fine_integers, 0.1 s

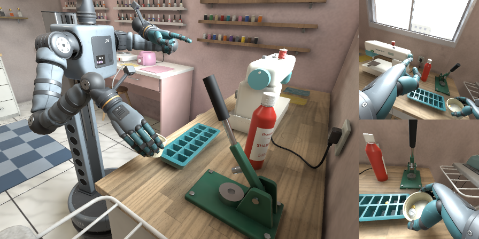R 492 -290 898, 37 37 -85, 80 -60 8, 83, tips 15 -1 124, 21 97 125, 4 97 125, -13 94 121, -28 93 108. L 417 -27 1105, 38 -71 -60, -93 -32 -20, 0, tips 32 -83 87, 26 -144 96, 5 -40 64, -9 -37 59, -21 -38 54. Camera 726 -722 1208, -29 85 -45, 94 34 4
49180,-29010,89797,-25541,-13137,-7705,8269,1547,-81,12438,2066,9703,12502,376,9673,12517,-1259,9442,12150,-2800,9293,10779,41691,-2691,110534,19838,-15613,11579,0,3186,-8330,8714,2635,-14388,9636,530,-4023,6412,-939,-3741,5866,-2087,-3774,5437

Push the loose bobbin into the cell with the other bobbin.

50055,-27199,90643,-25221,-14845,-6667,6788,1707,4576,11878,2004,6907,12530,411,8173,12424,-1193,8744,12167,-2805,9287,10782,41681,-2696,110538,19821,-15613,11595,0,3179,-8338,8717,2627,-14392,9630,532,-4031,6415,-949,-3735,5872,-2096,-3761,5478
